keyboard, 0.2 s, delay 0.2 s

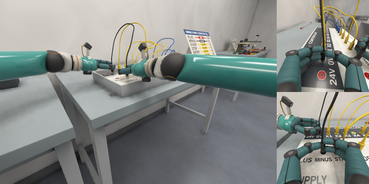R -50 105 493, -62 19 76, 77 -3 64, 5, tips 0 -13 130, 12 8 130, -12 11 131. L -124 103 565, 73 18 66, 67 0 -74, 5, tips 0 13 130, 12 -8 130, -12 -11 131. Base. Head 0 23. Camera 983, 0 39 92, 100 0 0

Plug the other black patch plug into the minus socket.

R> f3 x5 L> f3 x5
